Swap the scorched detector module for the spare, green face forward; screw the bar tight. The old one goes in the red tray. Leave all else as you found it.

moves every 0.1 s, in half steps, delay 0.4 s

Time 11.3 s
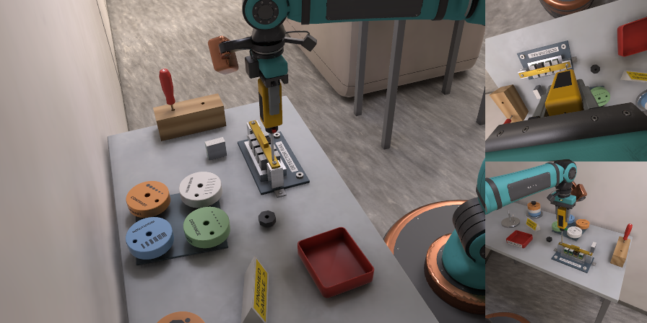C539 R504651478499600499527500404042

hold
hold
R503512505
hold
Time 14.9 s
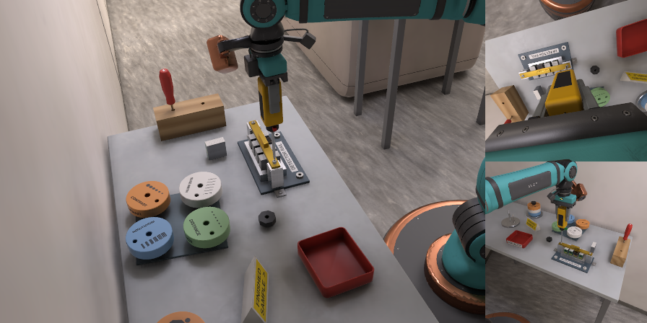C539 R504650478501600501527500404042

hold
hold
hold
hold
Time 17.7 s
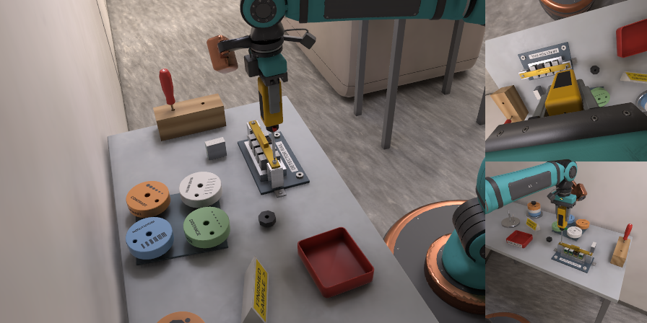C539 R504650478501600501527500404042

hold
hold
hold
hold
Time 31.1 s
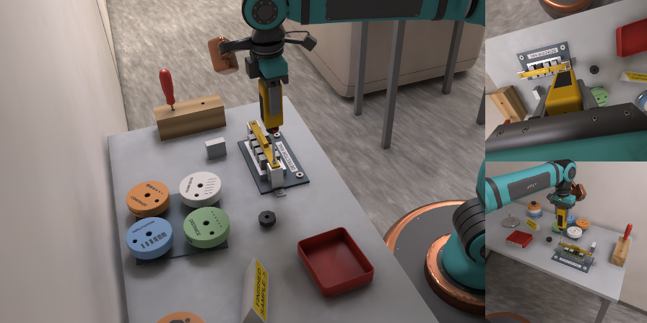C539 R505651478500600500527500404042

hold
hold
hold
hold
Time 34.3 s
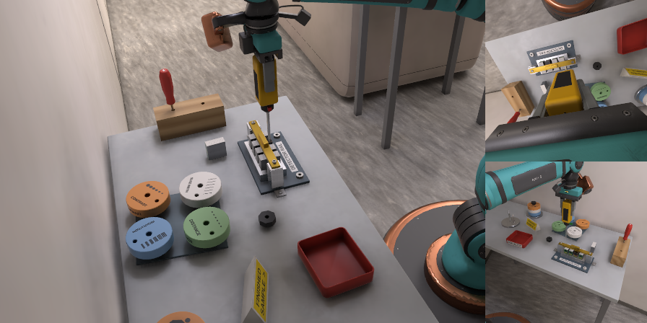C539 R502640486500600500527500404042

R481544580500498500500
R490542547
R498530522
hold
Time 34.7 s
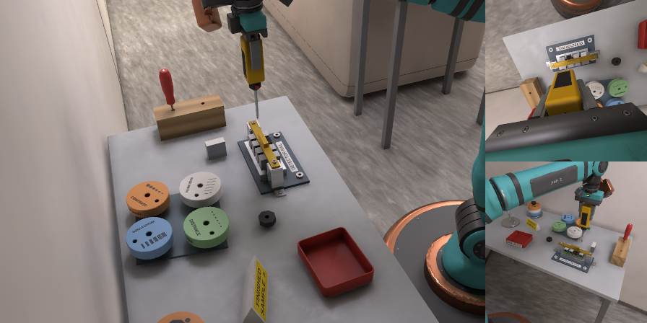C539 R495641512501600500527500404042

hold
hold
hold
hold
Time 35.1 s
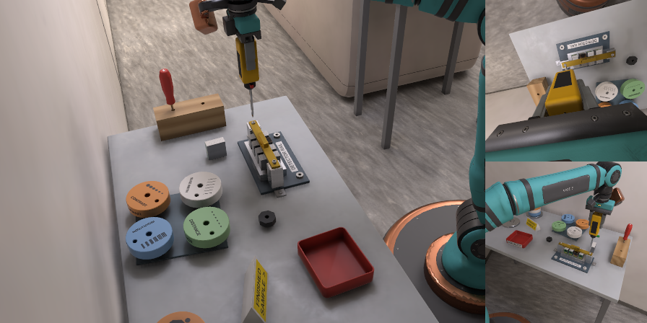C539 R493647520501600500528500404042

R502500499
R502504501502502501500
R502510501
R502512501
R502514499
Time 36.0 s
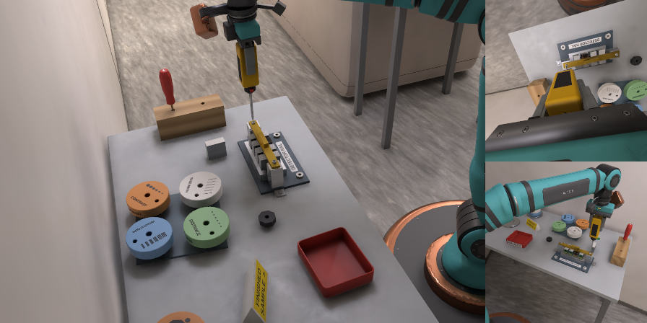C539 R493651520501600501527500404042

hold
R500512500
R500510500
R502510501
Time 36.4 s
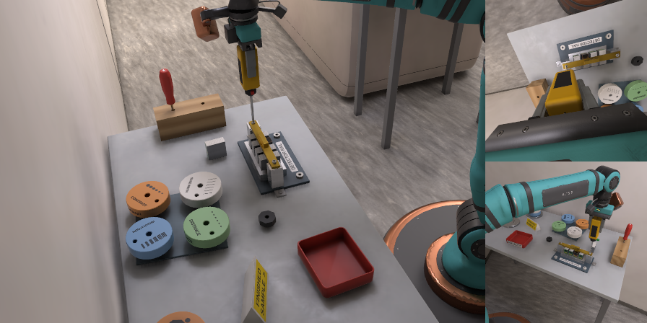C539 R493652520500600501527500404042

R502510501
hold
R502510501
hold
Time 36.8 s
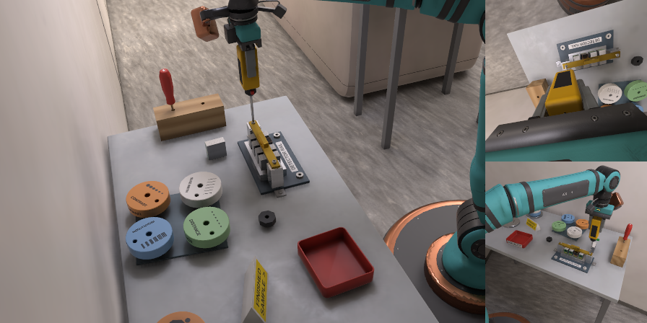C539 R493652520501600501527500404042

hold
hold
hold
R502510501
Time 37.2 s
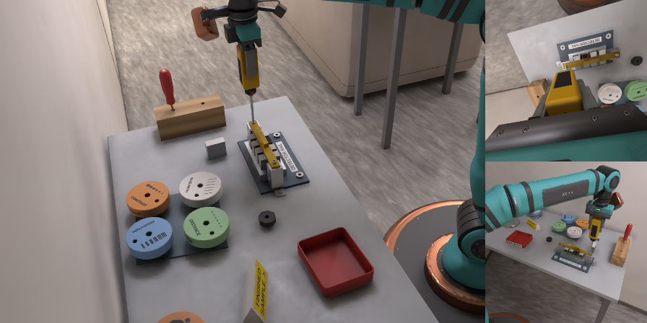C539 R493652520501600500527500404042

hold
R502510501
hold
R502510501
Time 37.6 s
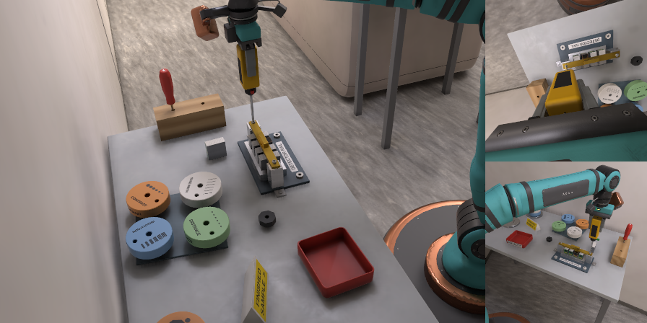C539 R493651520500600500527500404042

hold
hold
hold
R502504501
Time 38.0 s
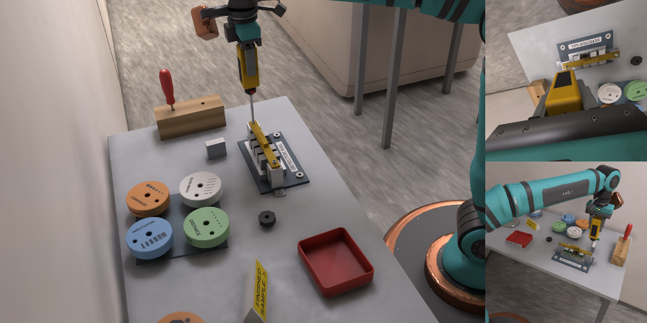C539 R493651520501600500527500404042

R502498501
R502488501
R502478501
R501458502
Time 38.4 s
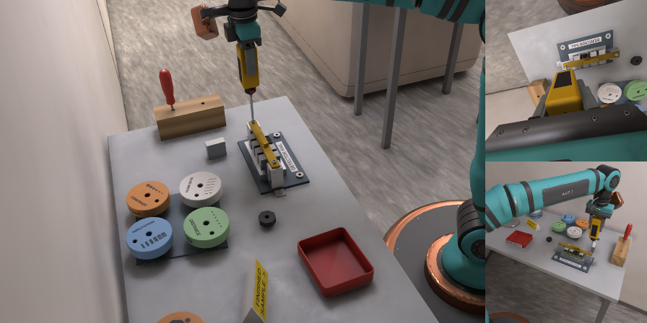C539 R493651520500600500527500404042

R496442507
R474448524
R448466543
R418486568
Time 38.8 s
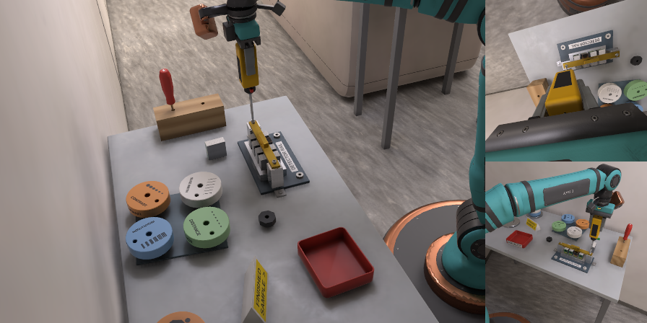C539 R492650520501600501527500404042

R398498585
R384504597
R378508602
R386508596
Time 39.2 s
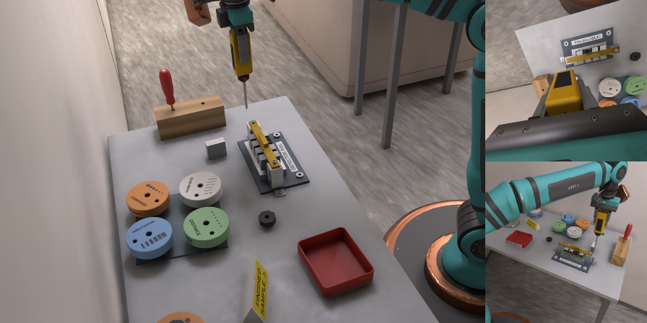C539 R488643524500600501527500404042

R400510583
R430516561
R458522538
R480518517
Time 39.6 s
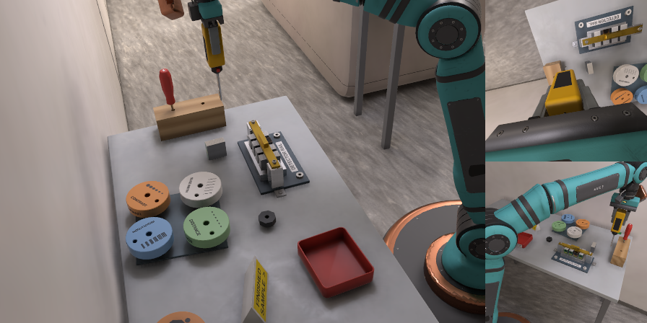C539 R469644539501600500527500404042

hold
R499502502
hold
hold
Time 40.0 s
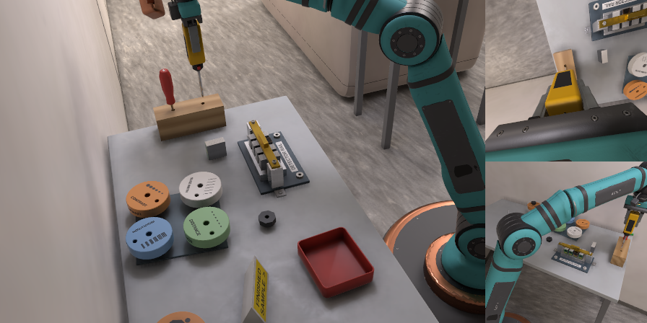C539 R458647548501600501527500404042

hold
R504508499
R504522499
R504536499498500499500
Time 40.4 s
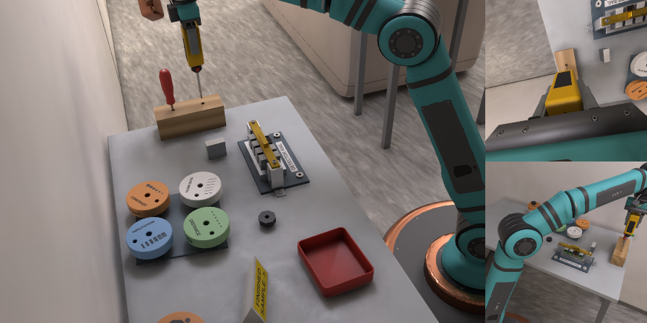C539 R457649549501600501527500404042

R504546499
R504560501
R504572501
R504572499
R504562499
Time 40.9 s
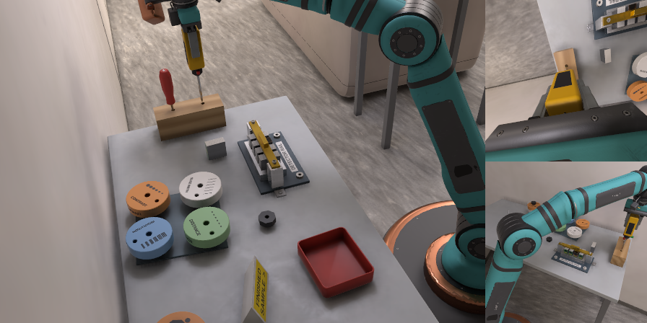C539 R457652549501600501527500404042

R502538499
R502518499
hold
hold
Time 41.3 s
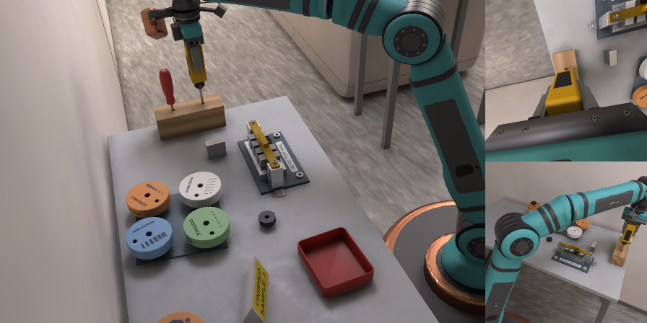C539 R457663549501600500527499404042

hold
R504498499500500500524
hold
hold
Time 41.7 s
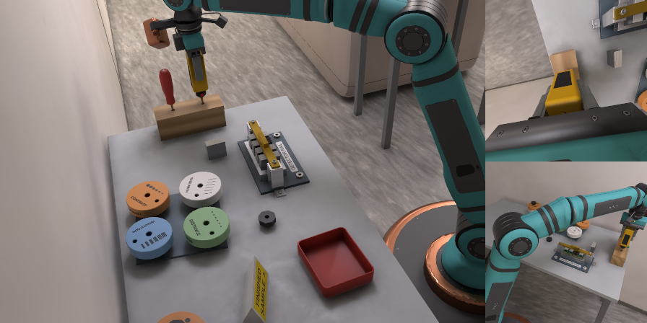C539 R457668549501600500527500404042

R502498501
hold
hold
R502492499
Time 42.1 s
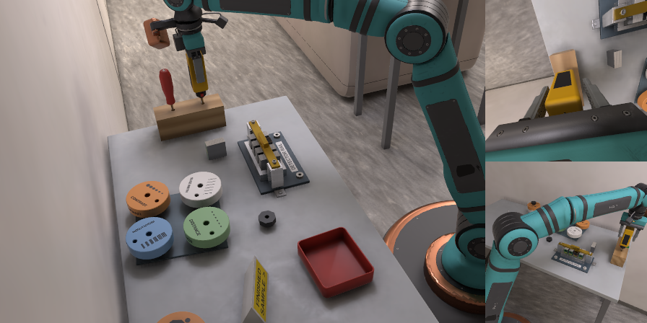C539 R457668549501600500527500404066

R502474499
R502446499
R502408501
R504380499502498501500
R510372495500494500500
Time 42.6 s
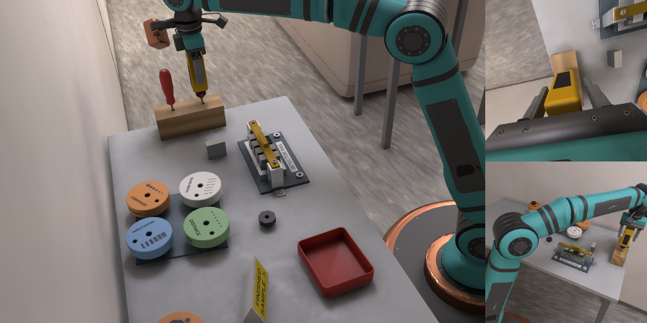C539 R457668549501600500527500404066

R521382485500486500492
R547414464500468500500
R571450443500450500490
R588498428499428502500
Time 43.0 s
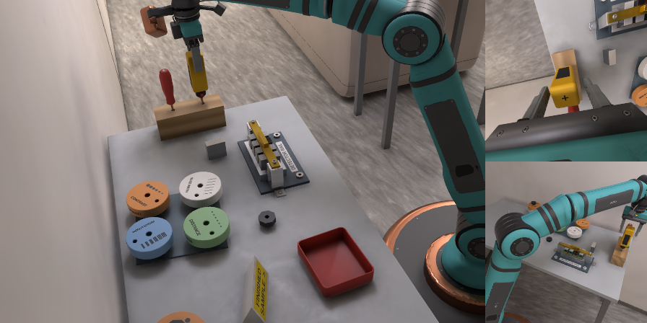C539 R457657549501600500527500404066

R594542424499414502491
R593586426497408501500
R591612428498408499492
R590626429499410499500
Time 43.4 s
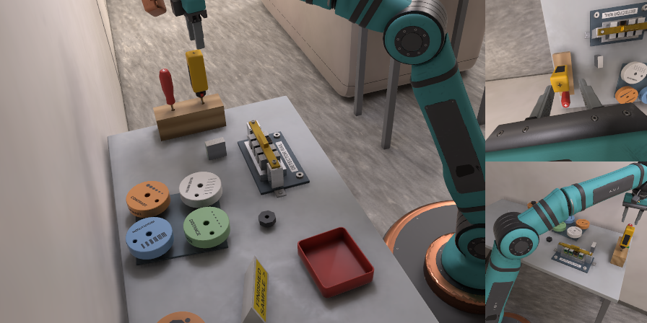C539 R462643545501600500540500408048

R588632428498414501493
R582630435498418501500
R571624444498428501500
R551614459498448501500
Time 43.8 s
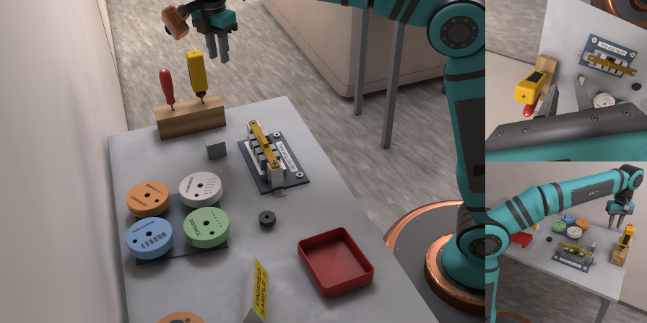C539 R478655532501600500581500441031

R533600474
R518580487
R509558495
R506534497
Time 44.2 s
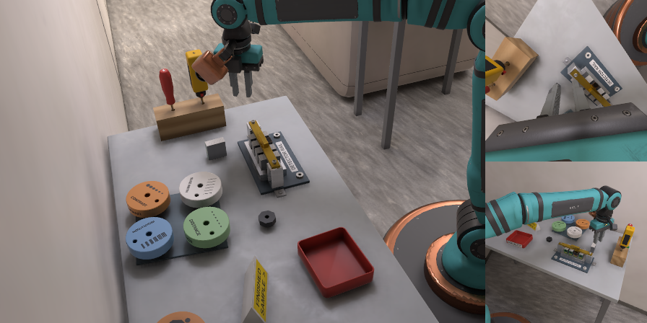C539 R489673523500600500597500477024

R504516500500500500476
hold
hold
hold
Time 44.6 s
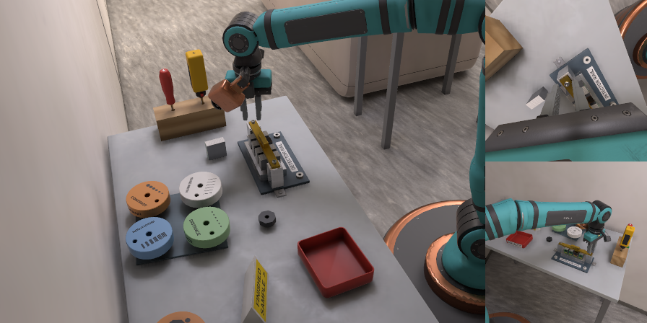C539 R492688520500600500599500489024

hold
hold
R502494500500458500500
R504492500500422500500
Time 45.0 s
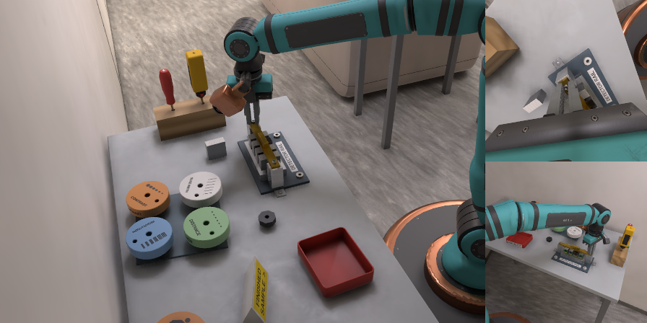C539 R493690520500600500599499489009

R504492500500422502500
R502492500
R502492498500478500500
R502490499
R506478500
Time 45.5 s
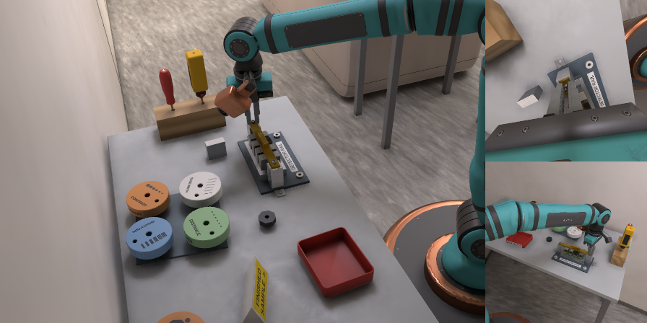C539 R493690520501600500599499512009

R514468504
R539468511
R564480517
R582506520
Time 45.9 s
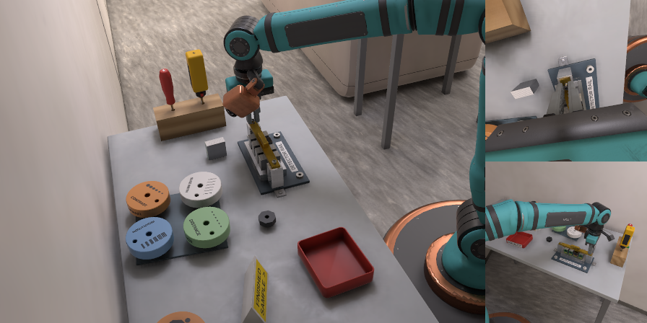C539 R493689520500600500596500527009

R582534520
R560562514
R537578510
R518572503
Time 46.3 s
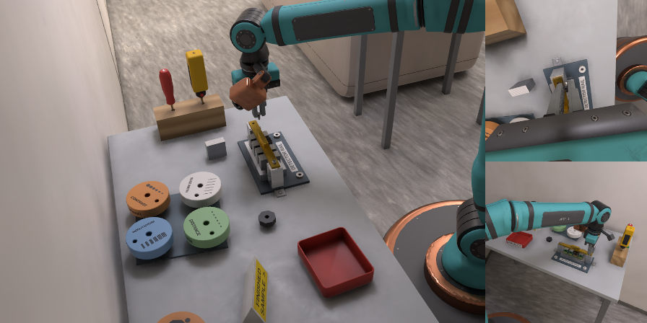C539 R498685522500600500596500527009

R508558502
R504542499
R502532499
R502520499
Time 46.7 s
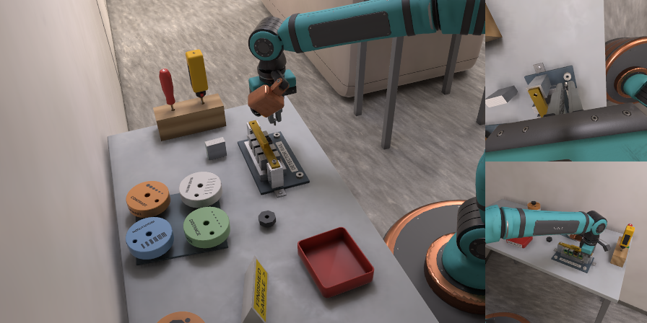C539 R507694524501600500596500527009

hold
hold
hold
R502498501500500500514
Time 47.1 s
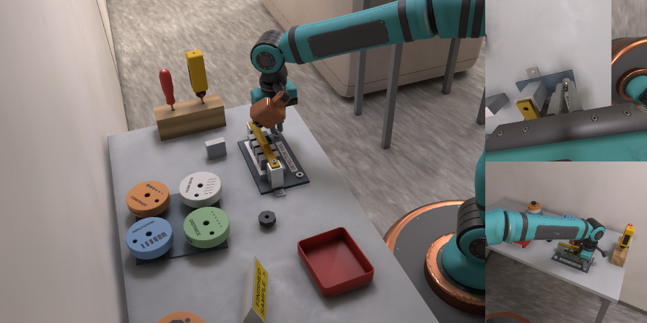C539 R507702524501600500596499527009

hold
hold
hold
hold
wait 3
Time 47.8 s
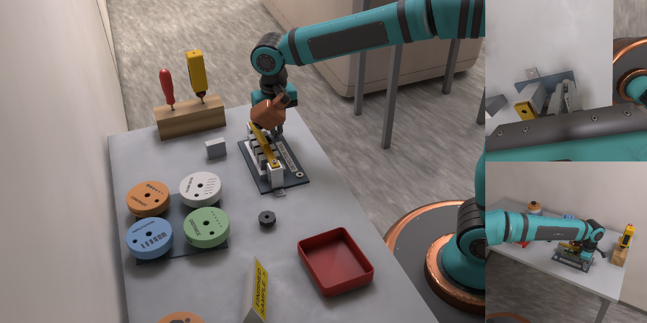C539 R507702524501600500596499527009

R502494499
R502474499
R502448499
R502418492
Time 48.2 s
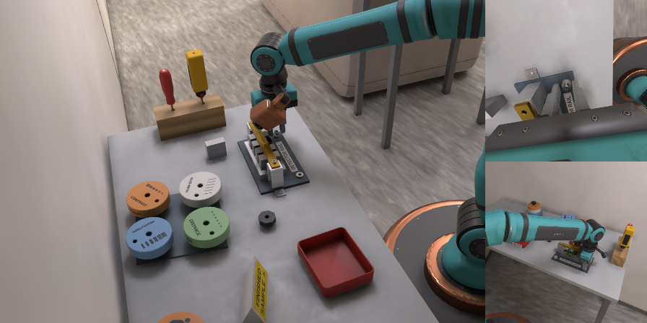C539 R507703524501600500596499527023

R500402477499502502500
R498414439500512500500
R496438401500524500500
R494468364500534500500
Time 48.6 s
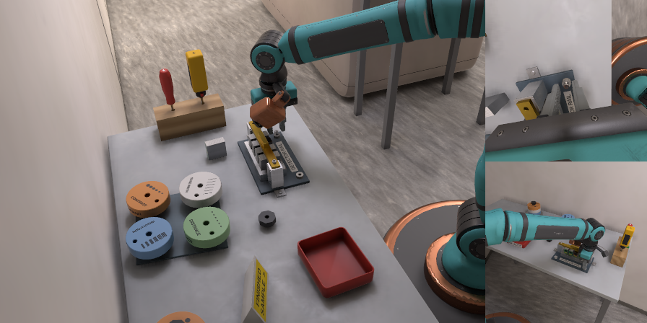C539 R507700524501600500596499527023

R492484343500538500500
R493492332500540502500
R492496334500540502500
R494504357498534502500
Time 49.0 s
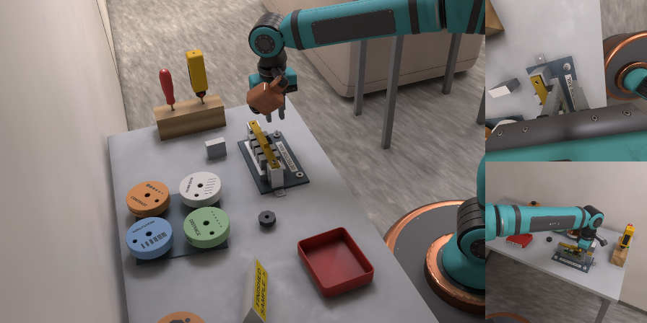C539 R507687517500600500598500522023

R496512388498528500500
R498522428
R501528460
R503522484
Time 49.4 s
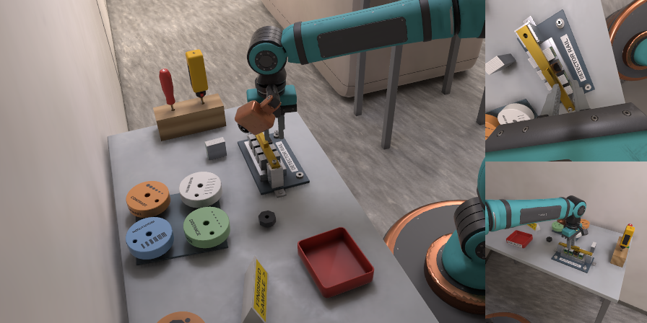C539 R505685493500600501600500501023

R503512494500502500477
hold
R502500500500500500500
hold
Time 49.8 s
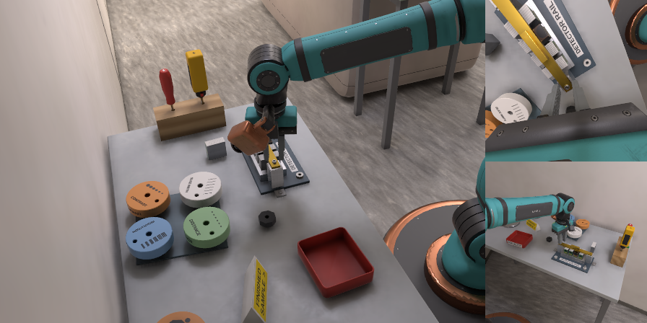C539 R504688478500600500599500490023

hold
hold
R502496500500458500500
R502492500500422500500
R502490500500422500500
